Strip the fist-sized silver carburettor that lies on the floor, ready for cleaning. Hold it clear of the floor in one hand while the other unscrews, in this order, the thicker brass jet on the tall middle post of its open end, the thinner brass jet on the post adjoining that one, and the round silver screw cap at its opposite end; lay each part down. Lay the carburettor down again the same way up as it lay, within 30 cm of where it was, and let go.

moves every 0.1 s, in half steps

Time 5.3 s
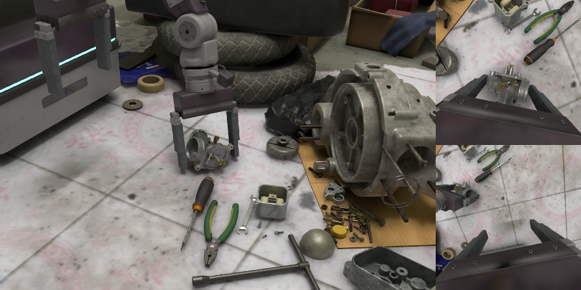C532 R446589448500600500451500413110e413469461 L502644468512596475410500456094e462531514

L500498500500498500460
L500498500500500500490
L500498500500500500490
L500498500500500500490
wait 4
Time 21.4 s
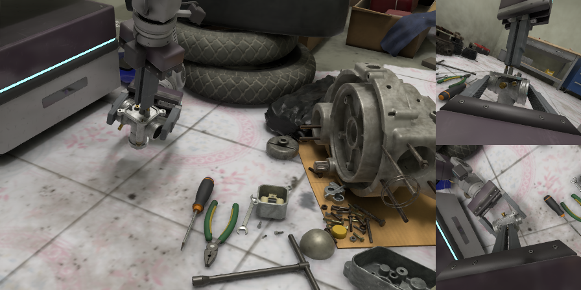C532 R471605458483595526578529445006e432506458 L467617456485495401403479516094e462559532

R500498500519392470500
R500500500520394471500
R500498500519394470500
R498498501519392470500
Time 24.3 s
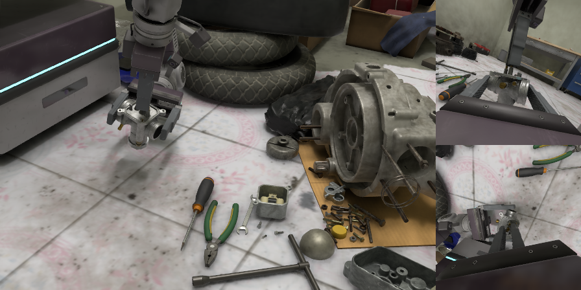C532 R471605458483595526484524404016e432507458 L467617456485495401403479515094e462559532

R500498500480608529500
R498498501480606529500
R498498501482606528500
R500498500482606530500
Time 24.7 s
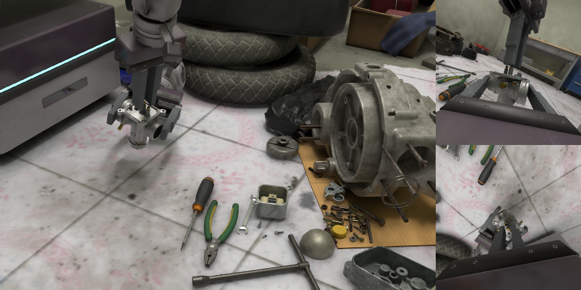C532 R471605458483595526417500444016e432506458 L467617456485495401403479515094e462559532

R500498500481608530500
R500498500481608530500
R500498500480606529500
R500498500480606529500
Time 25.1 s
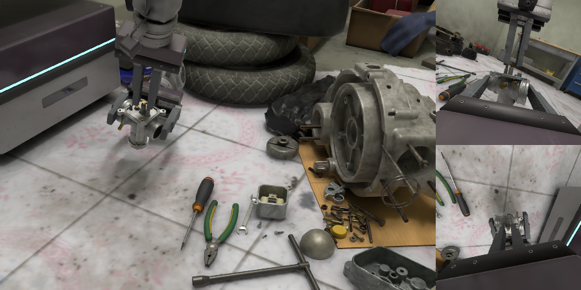C532 R471605458482595526405477521016e432507458 L467617456485495401403479515094e462559532

R498498501480608529500
R498498501480608529500
R500498500482606528500
R500498500482606528500
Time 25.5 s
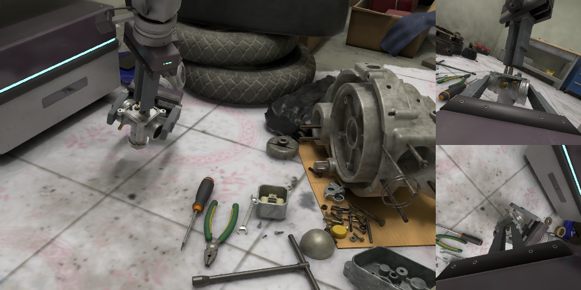C532 R471605458483595526456469584016e432506458 L467617456485495401403479515094e462559532

R500498500481608530500
R500498500482600528500
R500500500488562516500
R500498500496522506500
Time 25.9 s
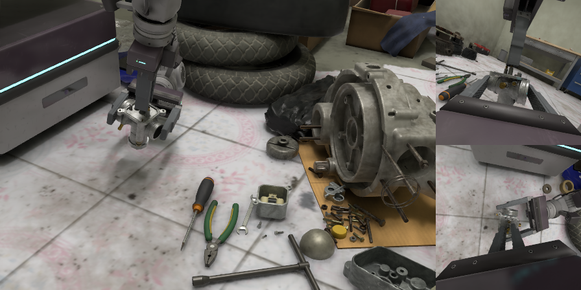C532 R471605458483595526523478595016e432506458 L467617456485495401403479515094e462559532

hold
R498498501500500500500
hold
R500498500
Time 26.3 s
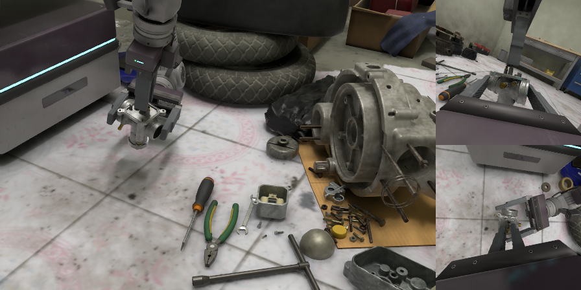C532 R471605458483595526524478595016e432506458 L467617456485495401403479515094e462559532

hold
R500498500500500500484
hold
hold
hold
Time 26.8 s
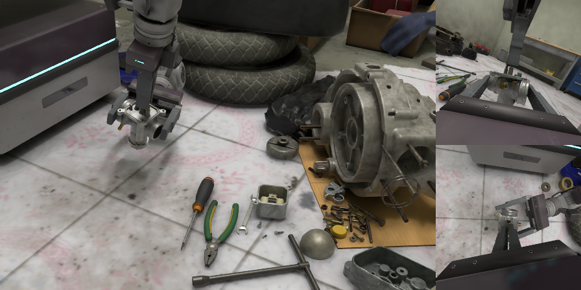C532 R471605458482595526524478595006e432507458 L467617456485495401403479515094e462559532

hold
hold
R498498501501492497500
R498498501508456488500
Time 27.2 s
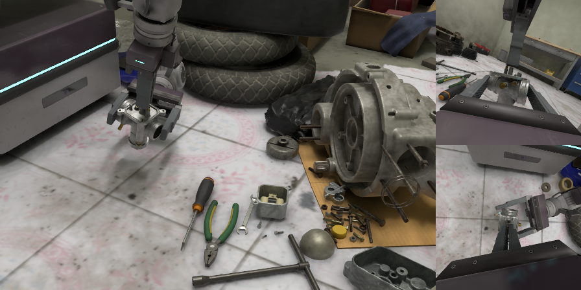C532 R471605458483595526524478595006e432506458 L467617456485495401403479515094e462559532

R500498500515416476500
R500498500518398470500
R500498500519394470500
R498498501520392471500
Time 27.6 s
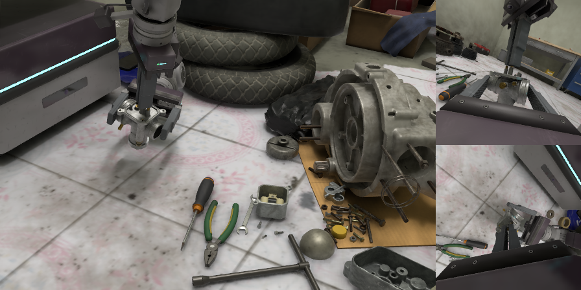C532 R471605458483595526452469582006e432506458 L467617456485495401403479515094e462559532

R498500501520392471500
R500498500519394470500
R500498500519394470500
R498498501519394470500
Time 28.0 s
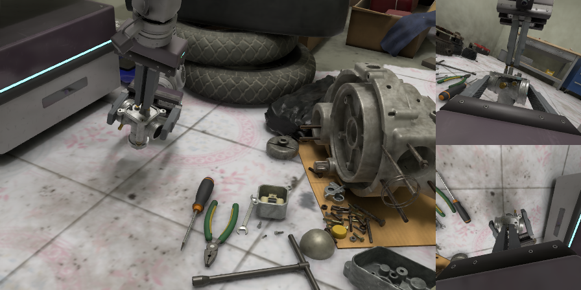C532 R471605458483595526404478518006e432506458 L467617456485495401403479515094e462559532

R498498501518392470500
R498498501518392470500
R498498501520392471500
R498498501520394471500
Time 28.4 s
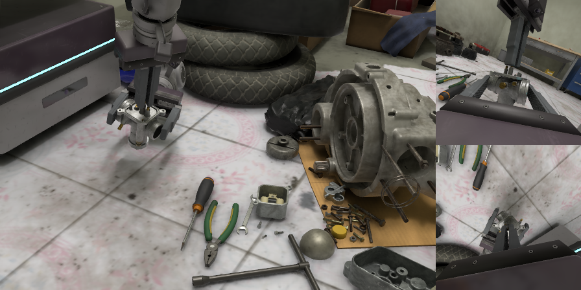C532 R471605458483595526419502441006e432506458 L467617456485495401403480516094e462559532

R498500501520394471500
R500498500519392470500
R498498501519392470500
R498498501518394470500
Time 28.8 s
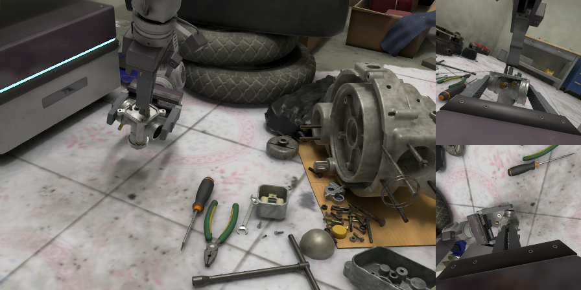C532 R471605458483595527488525404006e432506457 L467617456485495401403480516094e462559532

R498498501518394470500
R498500501518392470500
R498500501520392471500
R498498501520392471500 L500496500
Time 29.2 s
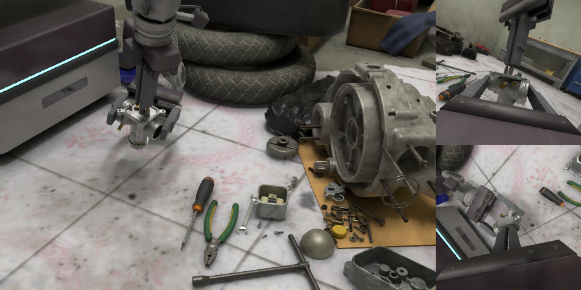C532 R471605458483595526556531423006e432506458 L467617456485495401403480516094e462559532

R500498500519394470500
R500498500518394470500
R500500500518392470500
R498500501519392470500
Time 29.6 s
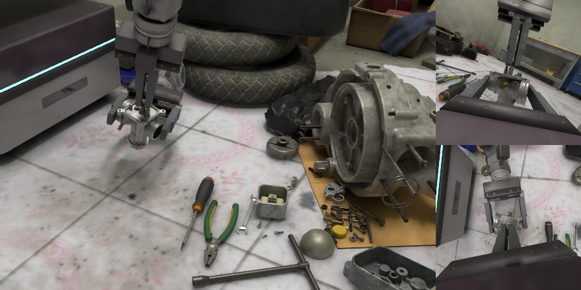C532 R471605458483595526598517502006e432506458 L467617456485496401403479515094e462559532

R498498501519394470500
R500498500519394470500
R500500500518400472500
R500500500512436482500
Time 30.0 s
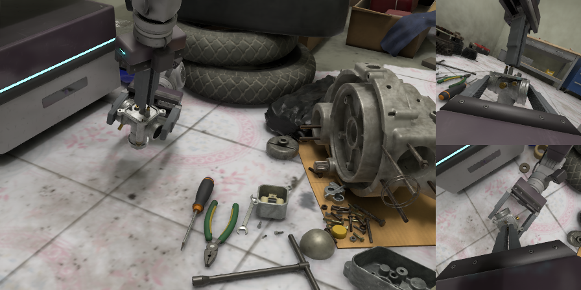C532 R471605458483595526569493572006e432506458 L467617456485496401403479515094e462559532

hold
hold
hold
R498500501500500500510
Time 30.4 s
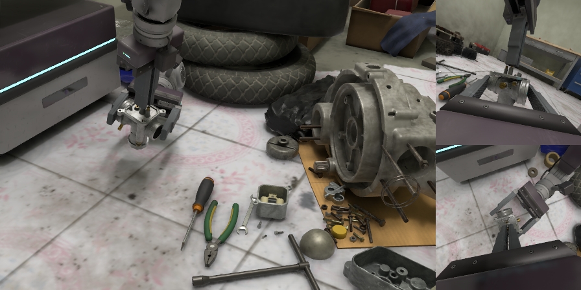C532 R471605458483595526561489578006e432506458 L467617456485496401403479515094e462559532

hold
hold
R500498500
R500496500494524507500
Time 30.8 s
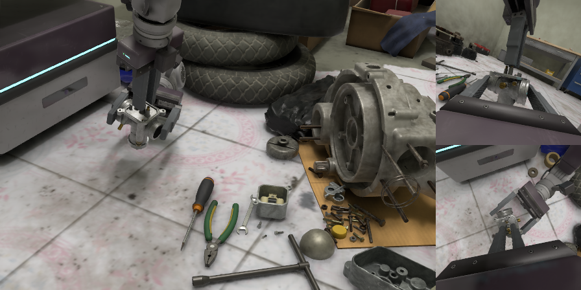C532 R471605458483595526563490577016e432506458 L467617456485495401403479515094e462559532

R500498500488566518500
R500498500483596525500
R500498500480606529500
R500498500481606530500
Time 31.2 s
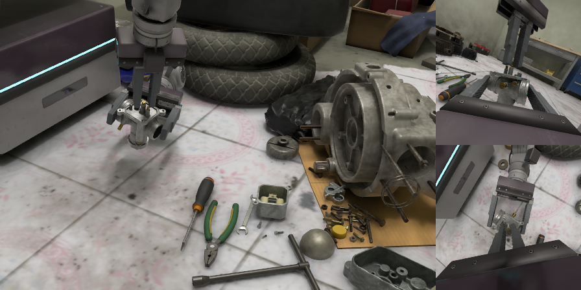C532 R471605458483595526597512519016e432506458 L467617456485495401403479515094e462559532

R498498501481606530500
R498498501481608530500
R500498500480608529500
R500498500482608528500
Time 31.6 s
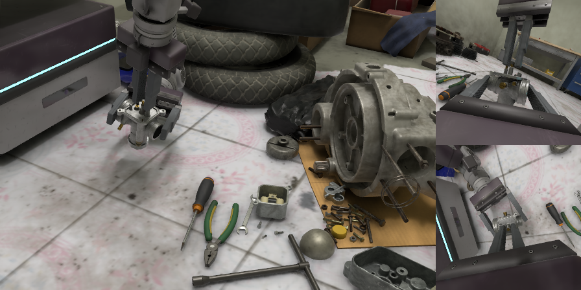C532 R471605458483595526576529442016e432506458 L467617456485495401403479515094e462559532

R500498500482606530500
R498498501481606530500
R498498501481608530500
R500498500480608529500
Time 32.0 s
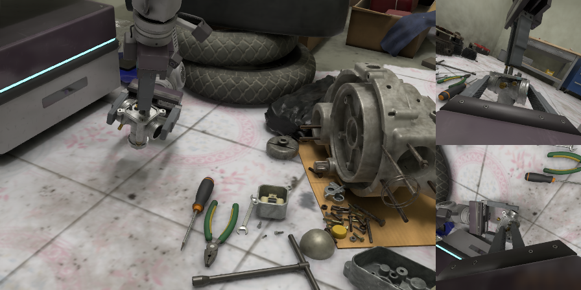C532 R471605459483595526515529405016e432506458 L467617456485495401403479515094e462559532

R500498500480608529500
R500498500482606530500
R498498501482606530500
R498498501480608529500
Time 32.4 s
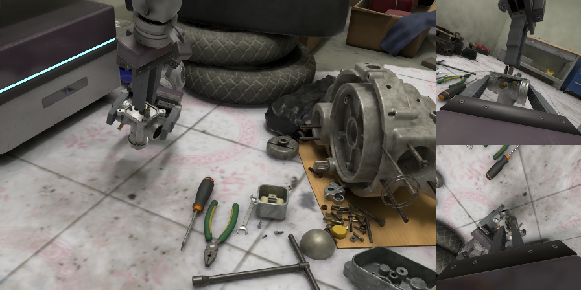C532 R471605458482595526438510423016e432507458 L467617456485495401403479515094e462559532

R500498500480608529500
R500498500482606530500
R500498500482606530500
R500498500480608529500
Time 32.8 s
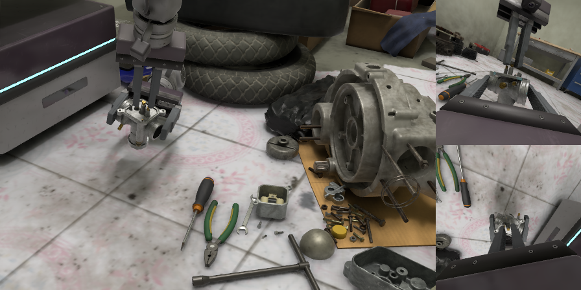C532 R471605458483595526402482501016e432507458 L467617456485495401403479515094e462559532

R500498500480608529500
R500498500480608529500
R500498500481608530500
R498498501481606530500
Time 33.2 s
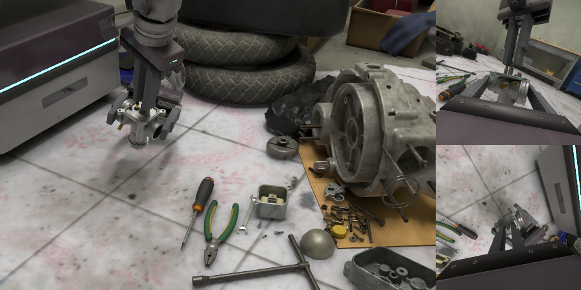C532 R471605458482595526439469573016e432506458 L467617456485495401403479515094e462559532

R498500501480606529500
R500498500480606529500
R500498500482608528500
R500498500486584522500
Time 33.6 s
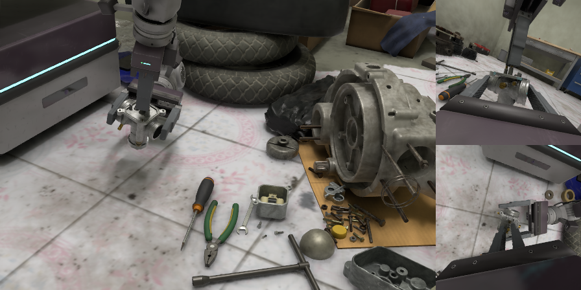C532 R471605458483595526514476596016e432506458 L467617456485495401403479515094e462559532

R500498500492542512500
hold
hold
hold
R500498500499498498484
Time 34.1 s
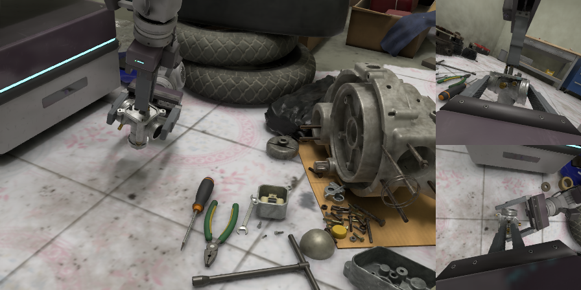C532 R471605458483595526525478594016e432507458 L467617456485495401403479515094e462559532

hold
R498498501500500500500
hold
R498498501504476494500
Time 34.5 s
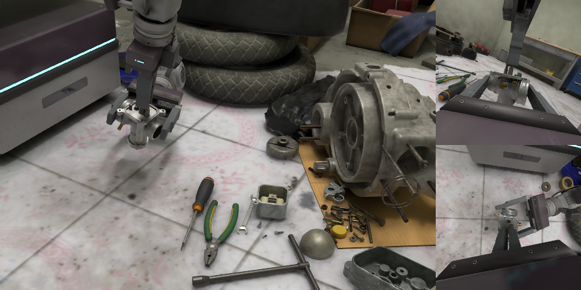C532 R471605458483595526525479595006e432506458 L467617456485495401403479516094e462559532

R500498500512434482500
R500498500518404472500
R498498501520394471500
R498498501520394471500
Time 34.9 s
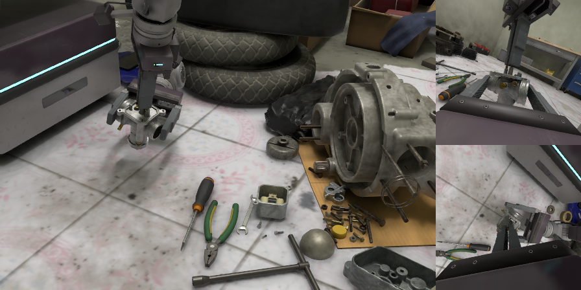C532 R471605458483595526472470591006e432506458 L467617456485495401403479515094e462559532

R498498501519394470500
R500498500519394470500
R500498500518392470500
R498498501518392470500
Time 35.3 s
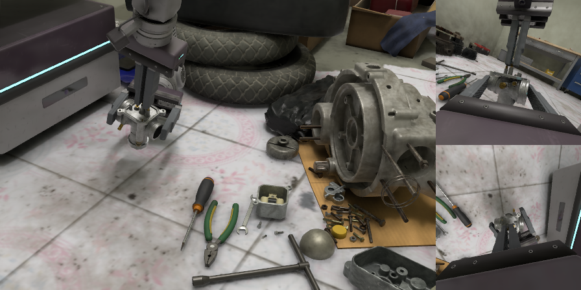C532 R471605458483595526407476528006e432506458 L467617456485496401403479515094e462559532

R498498501520394471500
R500498500520394471500
R500500500519392470500
R500498500519392470500
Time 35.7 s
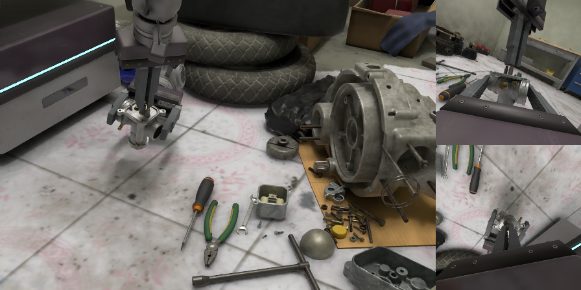C532 R471605458483595526413498450006e432506458 L467617456485495401403479515094e462559532

R500498500518392470500
R500498500518394470500
R500498500519394470500
R500500500520392471500
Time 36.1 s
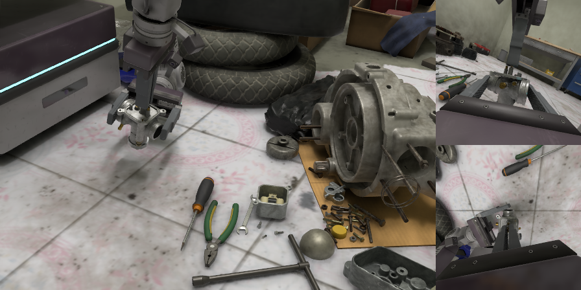C532 R471605458483595526477522405006e432506458 L467617456485495401403479515094e462559532

R500500500519392470500
R500498500519394470500
R500498500519394470500
R500498500518392470500
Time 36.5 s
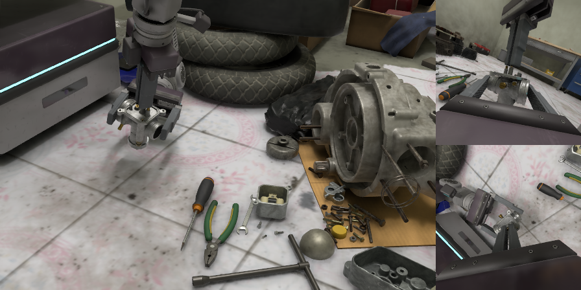C532 R471605458483595527555532423006e432507457 L467617456485495401403479515094e462559532

R500498500518392470500
R498498501519394470500
R498500501519394470500
R500498500519394470500
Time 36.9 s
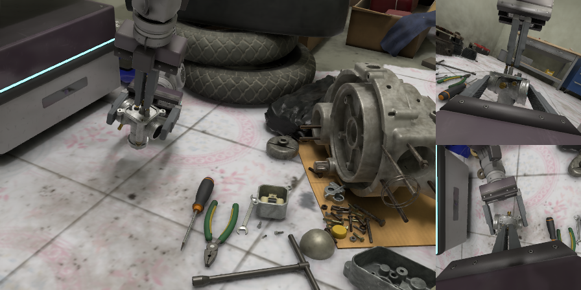C532 R471605458483595526598520491006e432506458 L467617456485495401403479515094e462559532

R500498500519392470500
R500498500519392470500
R498498501519394470500
R498498501514416476500
